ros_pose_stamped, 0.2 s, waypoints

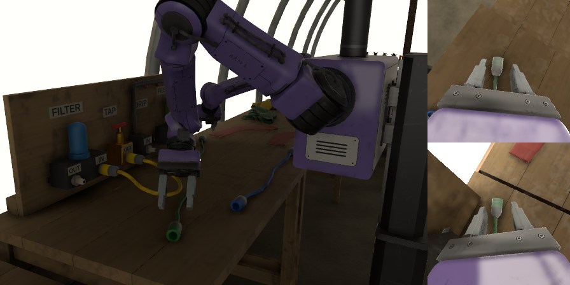R 672 -373 71, 42 -48 -77, -75 -66 0, 52. L 341 323 73, -28 58 -76, 90 43 0, 52. Base. Camera -117 974 432, 47 -84 -26, -87 -49 1
right_pose: {position: {x: 0.6725, y: -0.3725, z: 0.0711}, orientation: {x: 0.855, y: -0.390, z: 0.312, w: 0.140}}
right_gripper: {position: 0.0524}
left_pose: {position: {x: 0.3414, y: 0.3227, z: 0.0726}, orientation: {x: -0.501, y: -0.794, z: -0.184, w: 0.291}}
left_gripper: {position: 0.0524}
base: {forward: 0.0000, left: 0.0000, turn_left: 0.000}

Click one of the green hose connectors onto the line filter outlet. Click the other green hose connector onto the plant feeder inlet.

right_pose: {position: {x: 0.6815, y: -0.3747, z: 0.0579}, orientation: {x: 0.856, y: -0.388, z: 0.313, w: 0.139}}
right_gripper: {position: 0.0494}
left_pose: {position: {x: 0.3393, y: 0.3270, z: 0.0581}, orientation: {x: -0.500, y: -0.796, z: -0.182, w: 0.290}}
